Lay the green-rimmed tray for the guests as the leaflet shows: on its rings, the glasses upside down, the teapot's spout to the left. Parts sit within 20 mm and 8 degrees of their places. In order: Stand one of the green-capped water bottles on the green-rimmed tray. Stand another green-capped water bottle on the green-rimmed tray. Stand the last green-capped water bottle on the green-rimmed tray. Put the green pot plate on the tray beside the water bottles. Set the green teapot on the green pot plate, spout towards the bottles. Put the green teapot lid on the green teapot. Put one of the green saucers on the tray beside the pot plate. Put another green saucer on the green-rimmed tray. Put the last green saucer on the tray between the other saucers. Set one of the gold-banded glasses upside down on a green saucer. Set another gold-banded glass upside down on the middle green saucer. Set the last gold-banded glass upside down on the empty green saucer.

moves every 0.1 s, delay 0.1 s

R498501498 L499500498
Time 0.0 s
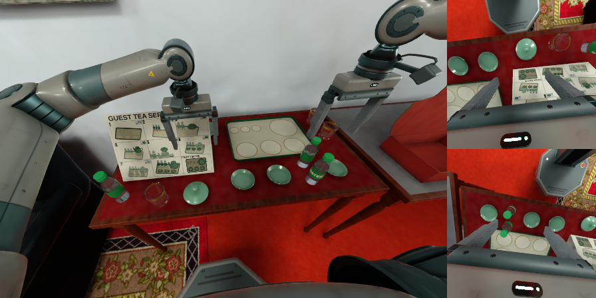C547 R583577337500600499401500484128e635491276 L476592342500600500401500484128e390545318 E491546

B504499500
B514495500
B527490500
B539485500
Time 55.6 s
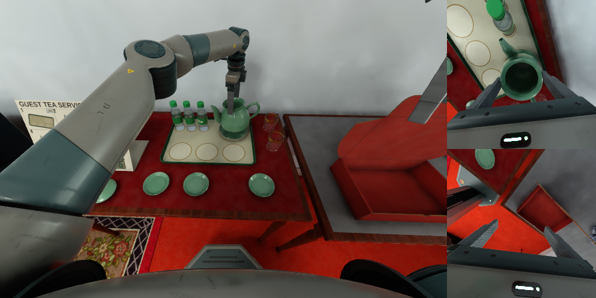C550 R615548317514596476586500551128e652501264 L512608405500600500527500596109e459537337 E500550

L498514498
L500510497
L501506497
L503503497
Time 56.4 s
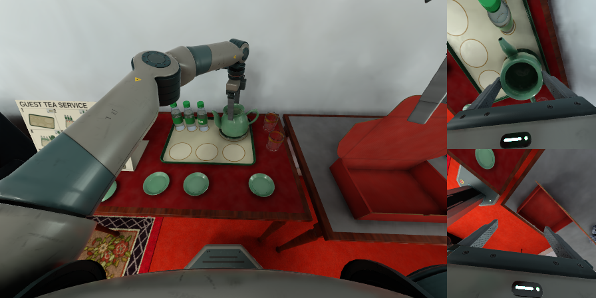C550 R614549317514596476586500551128e652501264 L514615405500600499528501596109e462541337 E500550

hold
hold
L499498498500500500500
R500499499 L500496498
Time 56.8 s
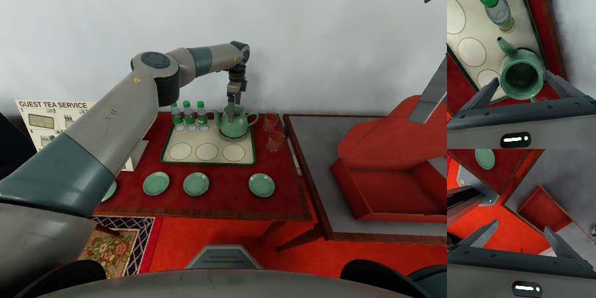C550 R614548317514596476586500551128e652501264 L515616404500600500528500596128e461541337 E500550

R505498502 L500487498
R509497505e498497501 L498475497500501500500
R509496504 L488463492500504500500
L477458485501507501500
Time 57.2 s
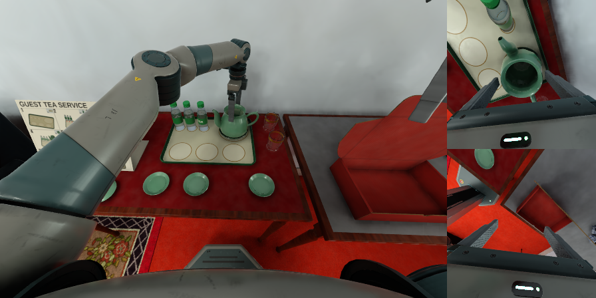C550 R616548318514596476586500551128e652501264 L515613404500600500528500596128e461540337 E500550

L461466475501511502500
L450477466501513502500
L441490460500515502500
L437498458500516502460
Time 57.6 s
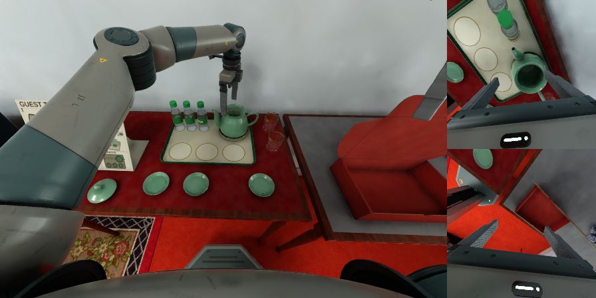C550 R617548319514596476586500551128e652500264 L503602397498600502540499592128e438527337 E500550

L436503457500516502460
L435505457500516502460e426491484
L436507456500516502462e429492480
L435507456501516502500
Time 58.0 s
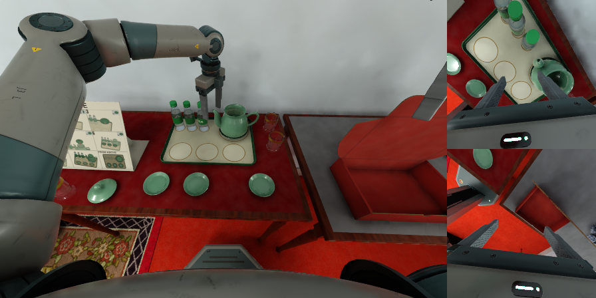C550 R618548319514596476586500551128e652501264 L483602383496600504555499583065e413523332 E500550

L436507456501516502500
L436507457501516503500
L436507457501516502500
L436508458501516502500
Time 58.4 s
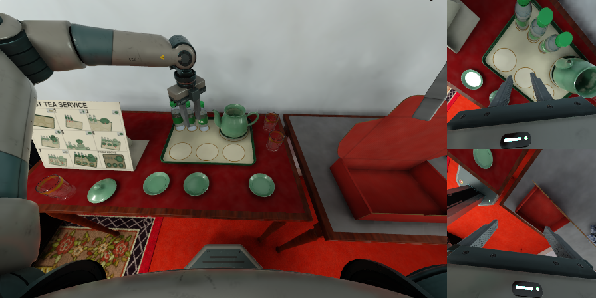C550 R618548319514596476586500551128e652501264 L463604370495600507569499572050e391523322 E500550

L436508457501516502500
L436508457501516502500e441507456
L437507457501516502500
R499499499 L437506458502516502500
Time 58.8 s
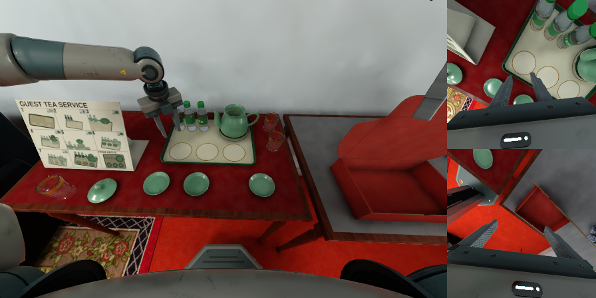C550 R618548319514596476586500551128e653501264 L445607358494599509580499560050e375525312 E500550

L438507458502516502500
L438507458502516502500
L438507458502516502500e449520432
L438507458502516501500e453524426
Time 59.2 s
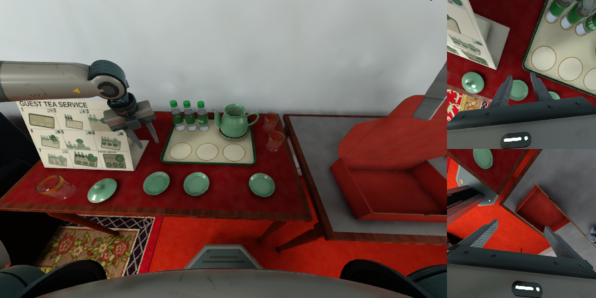C550 R618548319514596476586500551128e653501264 L423609343495599513591499542050e352531288 E500550

L438507458502516501500e457526420
L438507458502516501500
L438509458502516501500
L439510458502516501500
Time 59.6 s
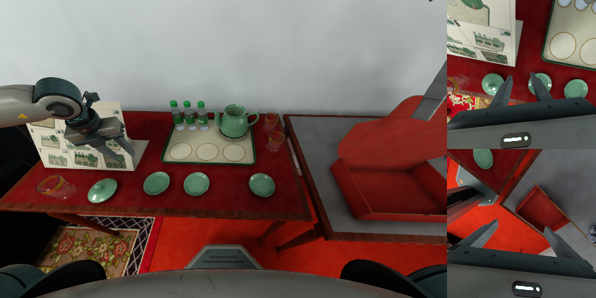C550 R618548319514596476586500551128e653501264 L406612331496599517596499527050e342538267 E500550

L441515459502516501500
L445519462502515501500
L456524469502512501500
L468527478501509501500
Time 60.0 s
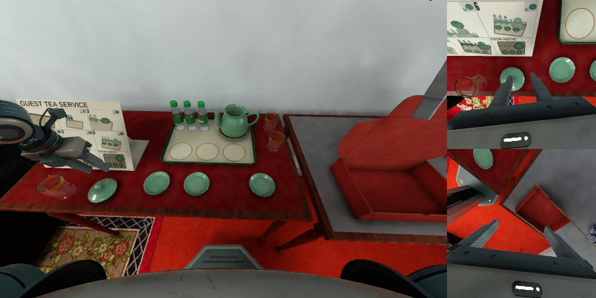C550 R618548319514596476586500551128e653501265 L387616318499598520600499510050e336551238 E500550

L482521487501506501500
L491512493
hold
hold
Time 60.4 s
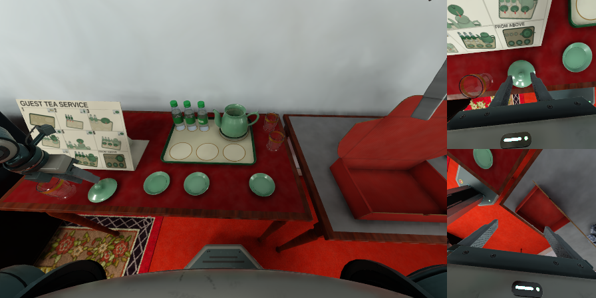C550 R618548319514596476586500551128e653501265 L378623313500598521600499501050e336557225 E500550

hold
hold
hold
L501499500
R501499498 L502500501
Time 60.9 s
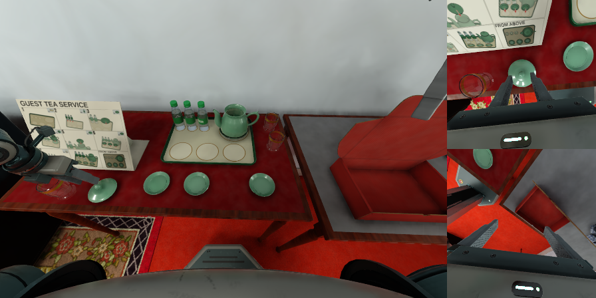C550 R618548319514596476586500551128e653501265 L378624313500598521600500501050e336557224 E500550

L502500501
L502500501
R501499499
hold
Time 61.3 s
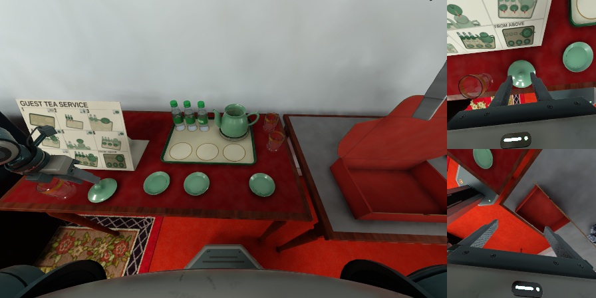C550 R618547319514596476586500551128e653501265 L378624313500598521600500501050e336557225 E500550

hold
hold
L499511500
L498522501
L498529501
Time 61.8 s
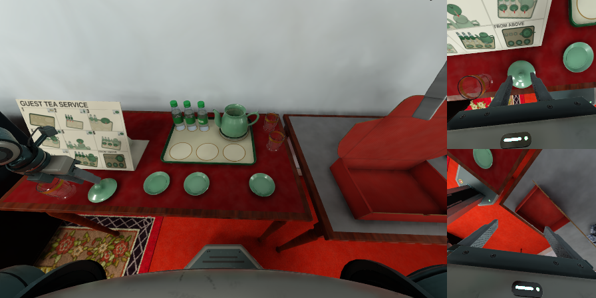C550 R618547319514596476586500551128e653501265 L378627314500598521600500501050e336556226 E500550

L499528501
L500523501
L500518500
L500512499
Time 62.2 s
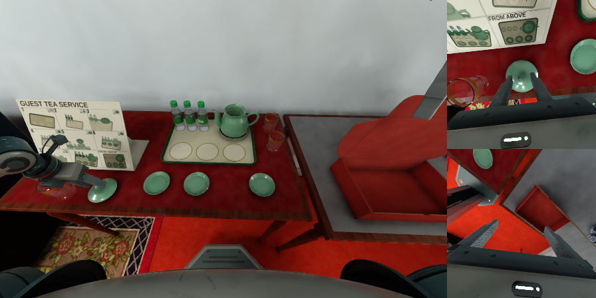C550 R618547319514596476586500551128e653501265 L378635314500598521600500501050e336556227 E500550

L500508499
hold
hold
hold
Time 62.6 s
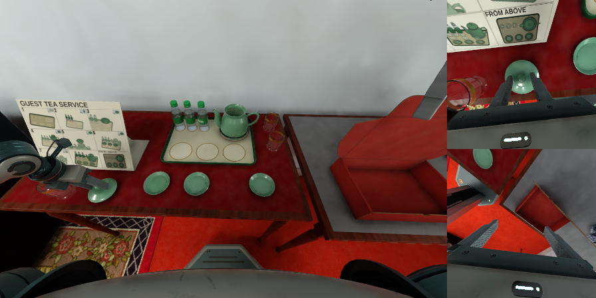C550 R618547319514596476586500551128e653501265 L378637314500598521600500501050e336556228 E500550

L500499499500499500460
L500499499500499500460
L501499499500500500467
hold
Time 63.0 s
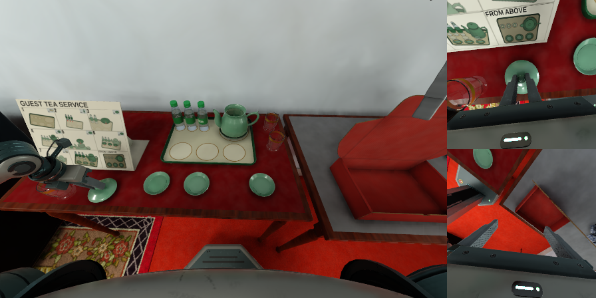C550 R618547319514596476586500551128e653501265 L378637314500598521600500501022e336556228 E500550

L501497499
L500487499
L502475500
L512463507
L525457515
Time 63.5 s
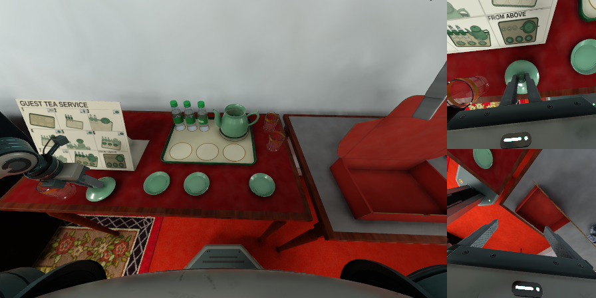C550 R618547319514596476586500551128e653501265 L378633314500598521600499501022e336556227 E500550

L540458525
Re500500501 L550463532e504471570
L557470536
L559475538
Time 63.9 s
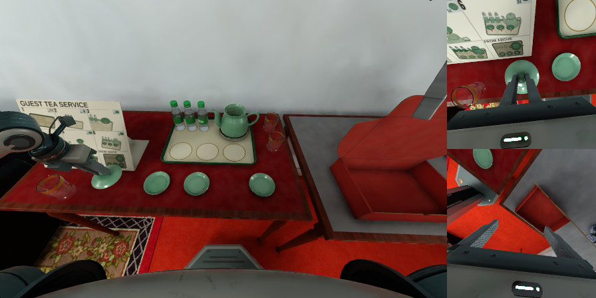C550 R618547319514596476586500551128e653501265 L391621323500598521600500501022e336551240 E500550

L561479538500500500500
L562481538e530462582
L562482539
L562481539
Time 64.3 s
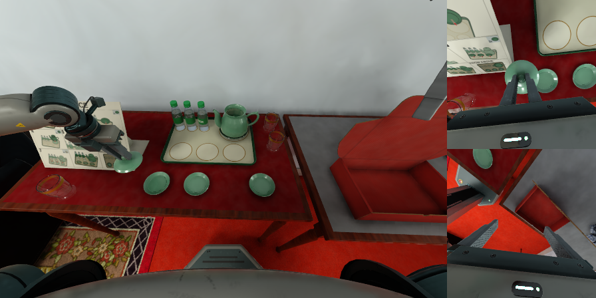C550 R618547319514596476586500551128e653501264 L412613337499598520600500501022e345535273 E500550

L562481539
L562481539
L562482539e551476562
L562482539
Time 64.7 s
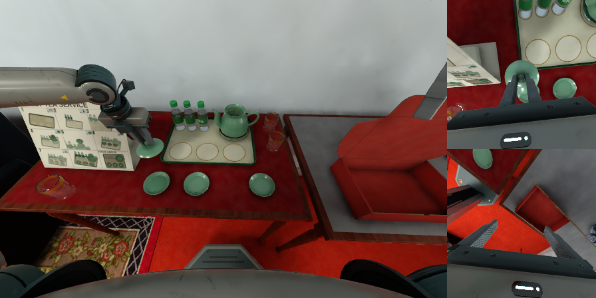C550 R618547319514596476586500551128e653501264 L429608348499598520600500501022e355529291 E500550

L562481539
L562482539
L561482539e560485545
L561482538
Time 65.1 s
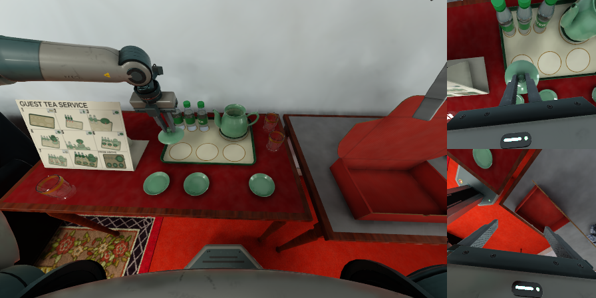C550 R618548319514596476586500551128e653501264 L449603362500598520600500501022e372522309 E500550

L561481539
L561481539
L561481539
L561482539
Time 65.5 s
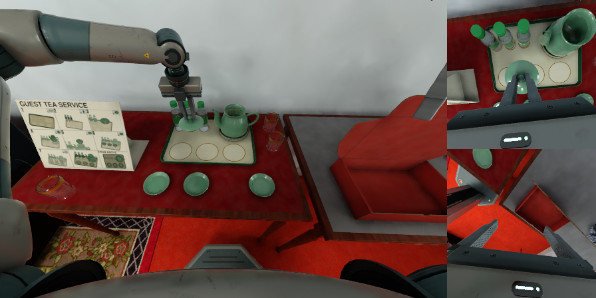C550 R618548319514596476586500551128e653501264 L469597375499598520600500501022e392518321 E500550

L561482539
L560482539e571498522
L561483539
L561484539
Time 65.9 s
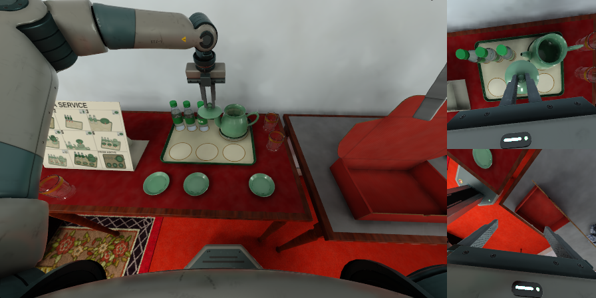C550 R618548319514596476586500551128e652501264 L491591389500598520600500501022e419517332 E500550

L560489538
L556495537
L546506530
L534514522
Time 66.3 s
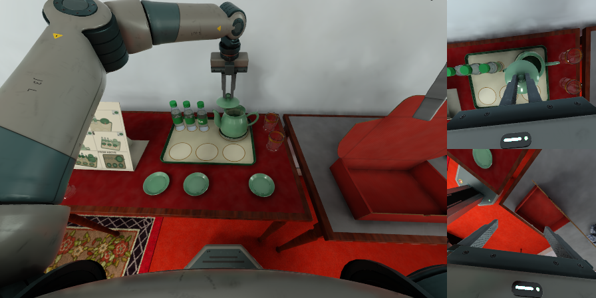C550 R618548319514596476586500551128e652501264 L510589402500598519600500501022e443521335 E500550

L518513512
L507508506
hold
hold
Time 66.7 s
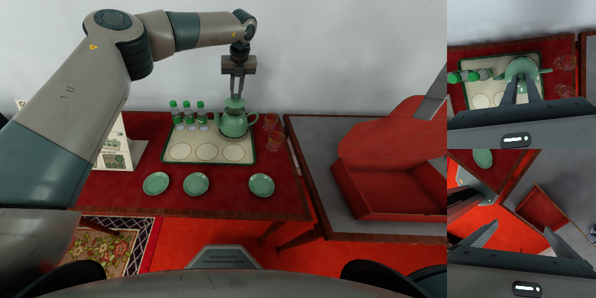C550 R618548319514596476586500551128e652501264 L515593405500598520600500501022e449524336 E500550

hold
hold
hold
hold
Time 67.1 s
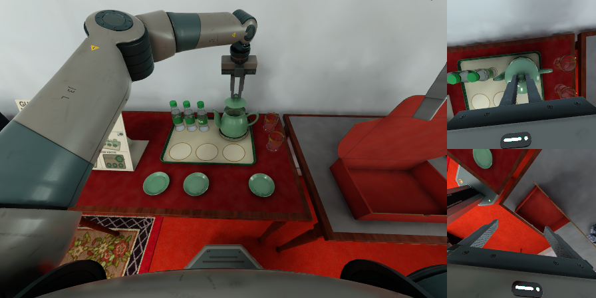C550 R618548319514596476586500551128e652501264 L515593405500598521600500501022e450524336 E500550

L497499498
hold
hold
L498498498
hold
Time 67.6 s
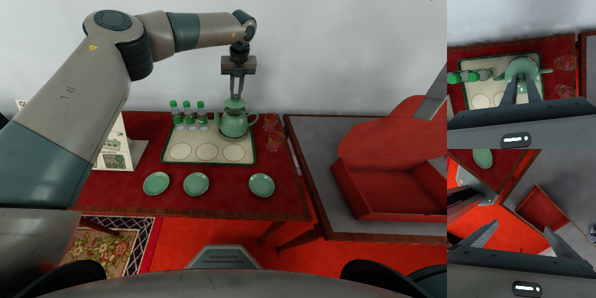C550 R618548319514596476586500551128e652501264 L515593405500598521600500501022e449524336 E500550

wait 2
L500506498
L500514498
L500522498
L500524498
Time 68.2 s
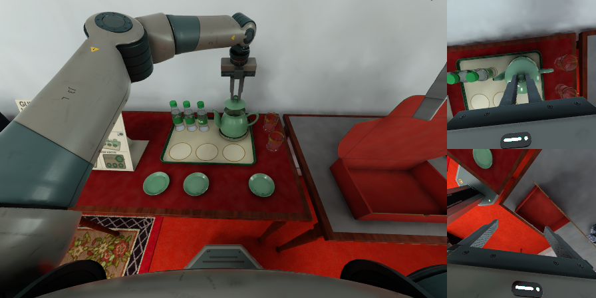C550 R618548319514596476586500551128e652501264 L515597405500598521600500501022e449526337 E500550

L499521498
L499517498
L499512498
L499508499
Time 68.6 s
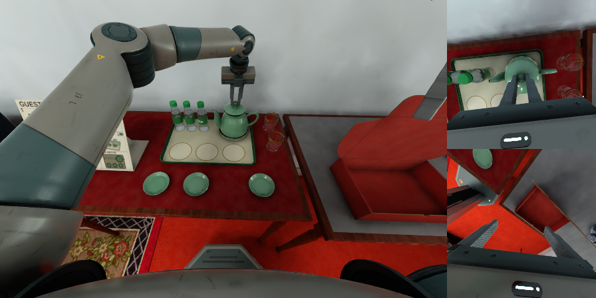C550 R618548319514596476586500551128e652501264 L515603405500598521600500501022e449529337 E500550

hold
L499501499500500500522
hold
hold
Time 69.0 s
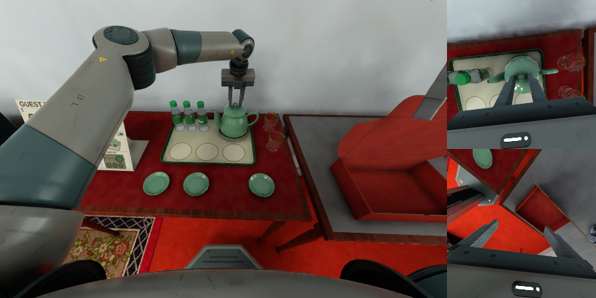C550 R618548319514596476586500551128e652501264 L515604405500598521600500501044e449530337 E500550

hold
L499497499
L499487499
L499477496
L497470483499504500500
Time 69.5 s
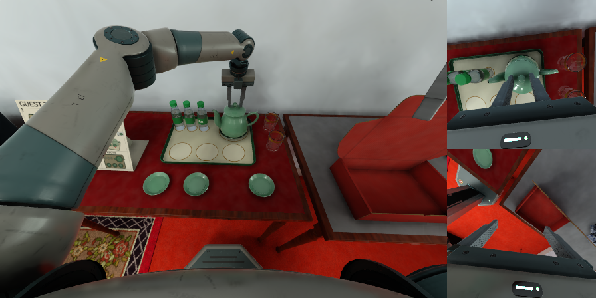C550 R618548319514596476586500551128e652501264 L515604405500598520600500501044e449530337 E500550

L495472467498509500500
L493485450497513500500
L492499438496516500500
L491513431495517501500e464494497
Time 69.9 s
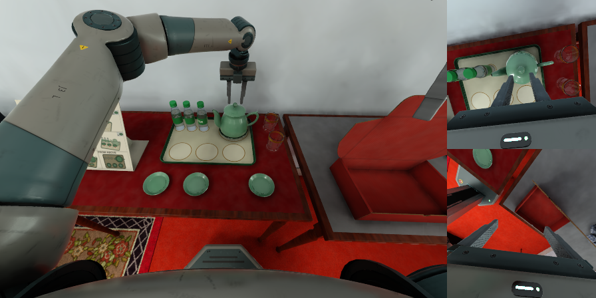C550 R618548319514596476586500551128e652501264 L514596395501598519600500492044e439522336 E500550

L491519430495517501540
L491523429494517501540
L491525429494517501540
L491526429494518501540
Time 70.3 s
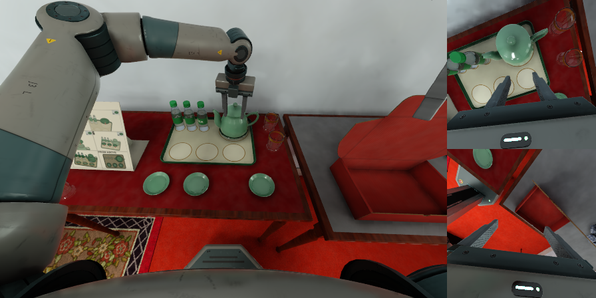C550 R618548319514596476586500551128e652501264 L512600376503599515597501475076e431521335 E500550

L490527430494517502540
L490527430495517502514
L490527431495517502500e494509501
L491528431495518502500
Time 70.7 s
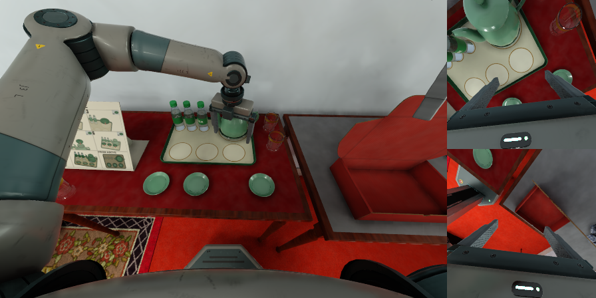C550 R618548319514596476586500551128e652501264 L510609354504600509590500457128e425524335 E500550

L490530433495518503500
L491534436495517503500
L491536442496516503500
L493536455497513502500
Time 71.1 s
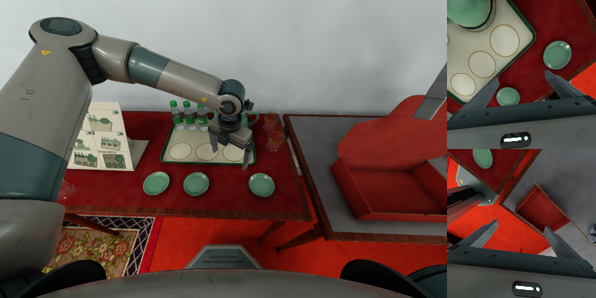C550 R618548319514596476586500551128e652501264 L507619332502600503580500440128e424527336 E500550

L495533468497509502500
L497523482498505501500
hold
hold
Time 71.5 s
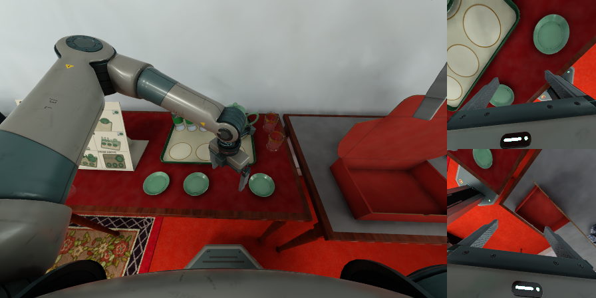C550 R618548319514596476586500551128e652501264 L506630320500600500572500431128e427535338 E500550

hold
hold
hold
B500506500
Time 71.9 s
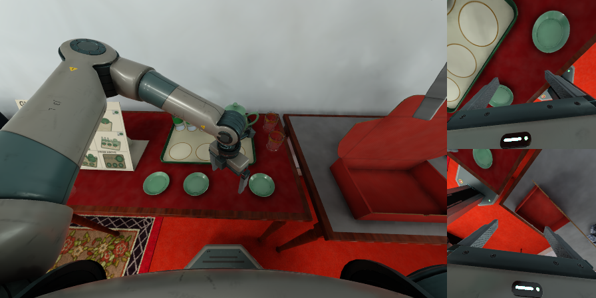C550 R618548319514596476586500551128e652501264 L505631319500600500572500430128e428535338 E500550

B501517500
B501531500
B502543500
B502553500
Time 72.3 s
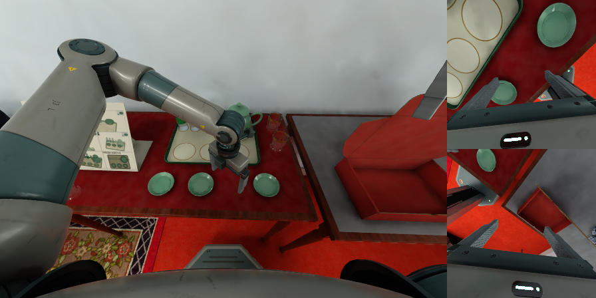C550 R617548319513596476586501551128e652500264 L504631319499600500572500430128e427535338 E500550

B503561500
B503565501
B503567501
B503567501
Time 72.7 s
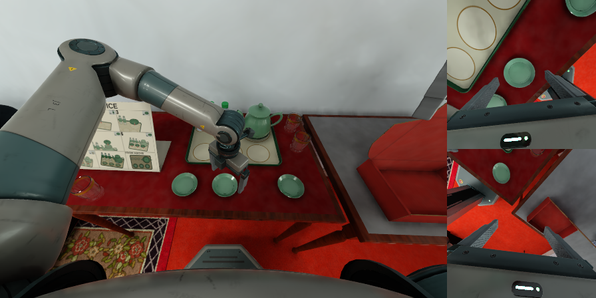C550 R618547319514596476586500551128e655500264 L505631320500600500572500430128e431535338 E500550

B503565500
B503559500
B502551500
B502541501
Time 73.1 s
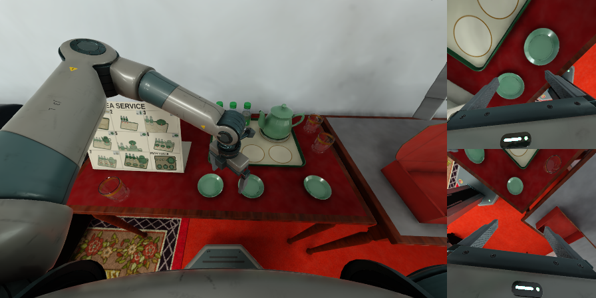C550 R618547319514596476586500551128e656501264 L506631319500600500572500430128e431535338 E500550

B501529500
B501517500
hold
hold
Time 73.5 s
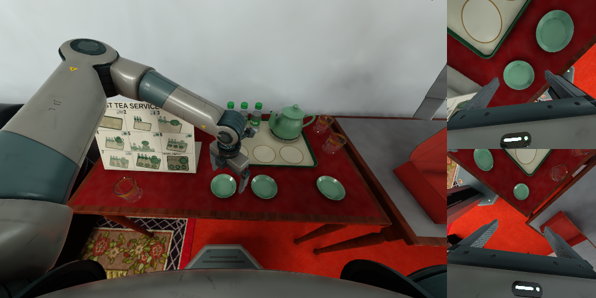C550 R618547319514596476586500551128e654501264 L506631319500600500572500430128e429535338 E500550

hold
hold
hold
hold
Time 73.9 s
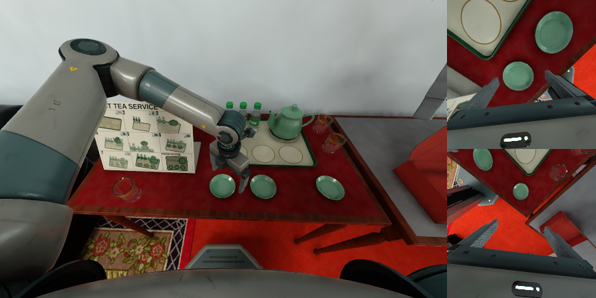C550 R618548319514596476586500551128e652501264 L505631319500600500572500430128e427535338 E500550

hold
hold
hold
R496510498 L490499498
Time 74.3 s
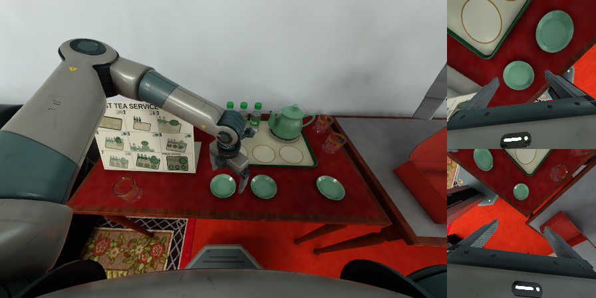C550 R618548319514596476586500551128e652501264 L506631319500600500572500430128e428535338 E500550

R492523498 L482499497
R490541498 L482499497
R490553498e510528510
R492564498 L496500498
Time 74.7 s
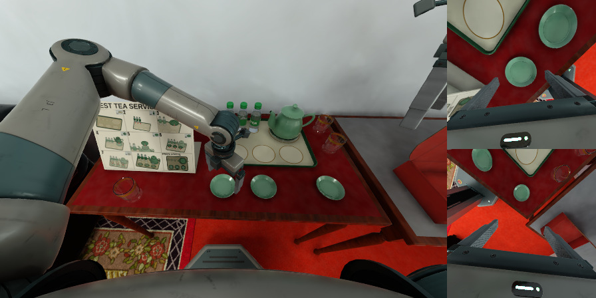C550 R616556319514596476586500551128e653503265 L501631319500600500572500430128e424535337 E500550

R494570498
R495573498
R494573498
R495573498e508535510
